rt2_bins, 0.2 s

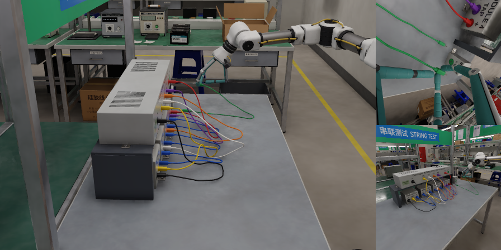R 734 -605 896, 57 -13 -81, 80 -17 58, 12, tips 0 -16 168, 13 5 199, -7 2 196. Base. Camera 714 1164 1460, 4 -92 -40, -100 -4 0

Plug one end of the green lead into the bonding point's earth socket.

0 129 126 126 128 128 128 255 128 128 128 128 128 128 128 128 128 150 114 128
